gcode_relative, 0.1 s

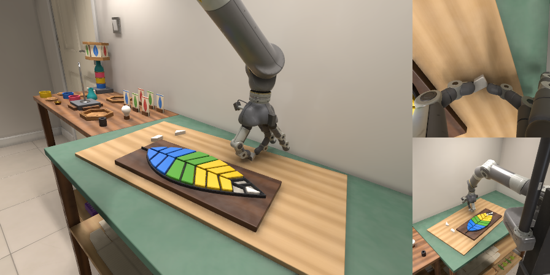R 706 259 26, 4 1 -100, 97 22 4, 22, tips 0 -24 158, 30 123 159, 0 21 160, -30 121 160. Base. Camera 356 -275 339, 31 87 -39, 95 -31 6

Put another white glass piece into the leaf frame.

G91 G1 X0.1 Y0.2 Z3.7 A0.0 B0.0 C0.0 S7.0
M100 (index) 0.0 -0.9 0.8
M100 (ring) 0.0 -2.1 1.6
